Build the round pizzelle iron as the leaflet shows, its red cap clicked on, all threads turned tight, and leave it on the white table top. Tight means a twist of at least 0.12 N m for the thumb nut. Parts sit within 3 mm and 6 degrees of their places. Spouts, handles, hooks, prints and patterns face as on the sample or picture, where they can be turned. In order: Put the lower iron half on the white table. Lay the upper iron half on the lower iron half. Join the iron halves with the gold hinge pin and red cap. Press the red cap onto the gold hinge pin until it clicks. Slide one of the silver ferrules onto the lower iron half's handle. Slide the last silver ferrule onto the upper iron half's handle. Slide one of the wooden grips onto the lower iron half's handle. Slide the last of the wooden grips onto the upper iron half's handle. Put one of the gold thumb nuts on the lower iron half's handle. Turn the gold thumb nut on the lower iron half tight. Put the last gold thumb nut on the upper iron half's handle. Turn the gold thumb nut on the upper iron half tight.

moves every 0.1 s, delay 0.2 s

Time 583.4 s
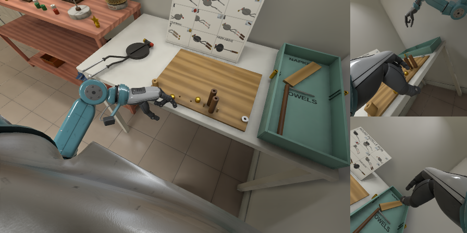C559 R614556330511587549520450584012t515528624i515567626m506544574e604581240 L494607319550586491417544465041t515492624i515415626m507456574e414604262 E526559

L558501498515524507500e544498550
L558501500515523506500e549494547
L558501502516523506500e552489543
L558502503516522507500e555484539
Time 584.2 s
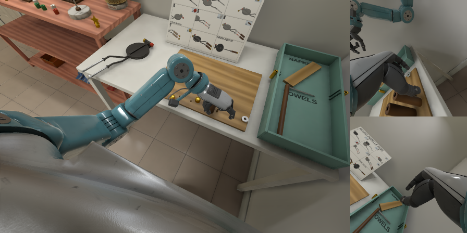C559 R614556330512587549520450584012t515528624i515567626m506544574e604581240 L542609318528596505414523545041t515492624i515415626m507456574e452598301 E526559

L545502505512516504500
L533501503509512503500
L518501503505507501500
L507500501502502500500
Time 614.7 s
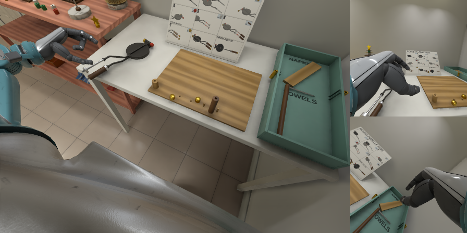C559 R614556330511587549520450584012t515528624i515567626m506544574e604581240 L432576359584554508479545413038t514490624i515417625m507457574e395590269 E526559

L547499489516524508500
L547498489515524507500
L547498489515524507500
L547499489516524508500
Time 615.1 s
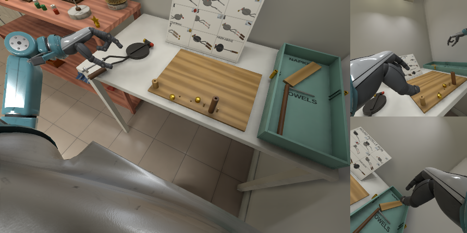C559 R614556330511587549520450584012t515528624i515567626m506544574e604581240 L452576354577563493447559439038t514490624i515417625m507457574e399591279 E526559

L547500489516524508500
L547500489516524507500
L546501489516524506500
L546502488517523506500
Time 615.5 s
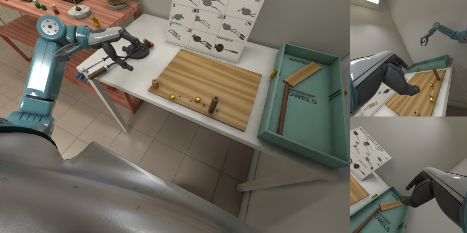C559 R614556330511587549520450584012t515528624i515567626m506544574e604581240 L472577349565574483424561477038t514490624i515417625m507457574e403588292 E526559

L545504488517523506500
L544505488516524505500
L543506489516524505500
L543508489517524504500
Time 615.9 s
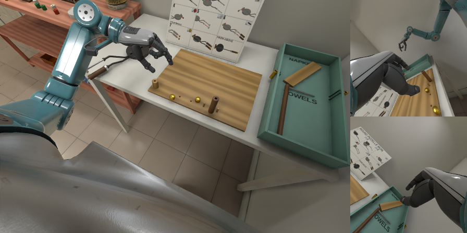C559 R614556330511587549520450584012t515528624i515567626m506544574e604581240 L491578344551584482418554520038t514490624i515417625m507457574e414585306 E526559

L542509488517524504500
L540511488517524503500
L539512489517524503500
L539513489516524503500
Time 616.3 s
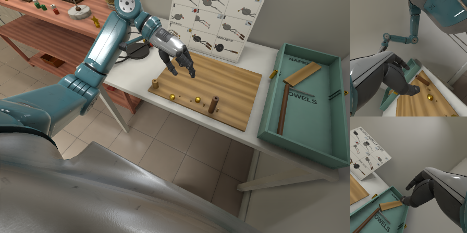C559 R614556330511587549520450584012t515528624i515567626m506544574e604581240 L508582339539591488429539559038t514490624i515417625m507457574e430582317 E526559

L539513488516524503500e539484512
L538513488517525502500e536481511
L536513489517524502500e536482508
L530511491513519502500
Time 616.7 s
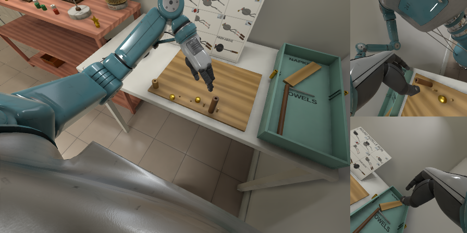C559 R614556330511587549520450584012t515528624i515567626m506544574e604581240 L525588335532595497456518588038t514490624i515417625m507457574e448577323 E526559

L522508494509514501500
L511504497505507500500
L503501499502502500500
hold
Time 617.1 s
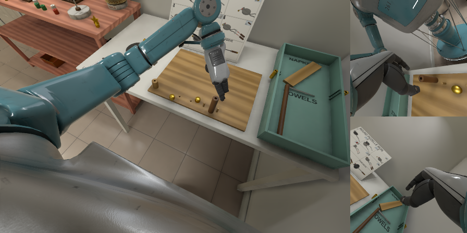C559 R614556330511587549520450584012t515528624i515567626m506544574e604581240 L536592332530595505480501598038t514490624i515417625m507457574e461570325 E526559

hold
hold
hold
hold
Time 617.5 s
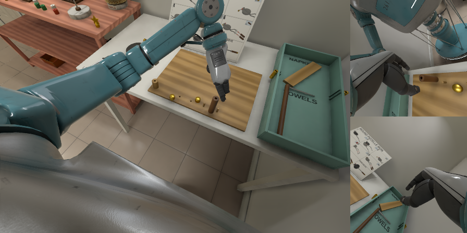C559 R614556330511587549520450584012t515528624i515567626m506544574e604581240 L536592332530595506481500598038t514490624i515417625m507457574e462570324 E526559

hold
hold
hold
hold
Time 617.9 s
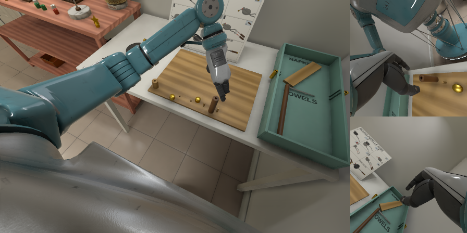C559 R614556330511587549520450584012t515528624i515567626m506544574e604581240 L536592332530595506480500598038t514490624i515417625m507457574e462570325 E526559

hold
hold
hold
hold
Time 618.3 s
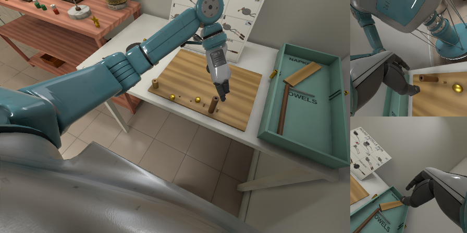C559 R614556330511587549520450584012t515528624i515567626m506544574e604581240 L536592332530595506480500598038t514490624i515417625m507457574e462570324 E526559

L499507499501500494500t500497500i500502500
L498514499503500488500t500494500i500505500
L497518499503500485500
L497517500503500485500t500496500i500505500
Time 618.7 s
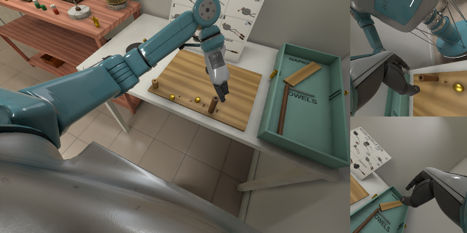C559 R614556330511587549520450584012t515528624i515567626m506544574e603581240 L536594331536593507480500598036t514488624i515418625m507457574e461571324 E526559

L498517500503500487500t500497500i500504500
L498517500502500490500t500501500i500501500
L499515499501500494500t501492499i501509499
L500512499t501499500i500501500
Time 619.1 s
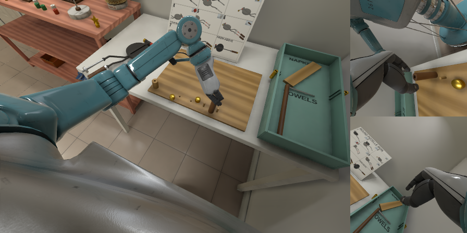C559 R614556330511587549520450584012t515528624i515567626m506544574e604581240 L536601331553584511480500598028t514483624i515424626m507457574e452580320 E526559

Lt501494499i501506499
L500502500t500501500i500497500
hold
Lt500502501
